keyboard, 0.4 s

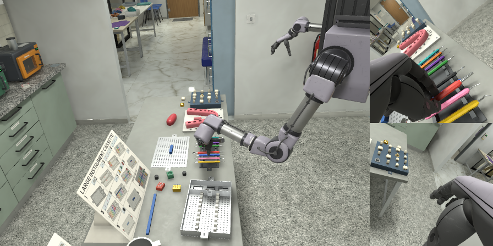R 594 614 1903, 0 100 0, -81 0 58, 96, tips 15 -12 123, 26 105 124, 5 106 125, -16 106 122, -40 102 103. L 54 871 1203, 0 99 10, -8 10 -99, 6, tips 15 -37 124, 21 -58 125, 5 -57 126, -12 -42 56, -28 -39 51. Base. Camera 946, -4 50 87, 100 8 0

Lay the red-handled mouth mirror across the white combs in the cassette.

L> a9 s106 e1 x6
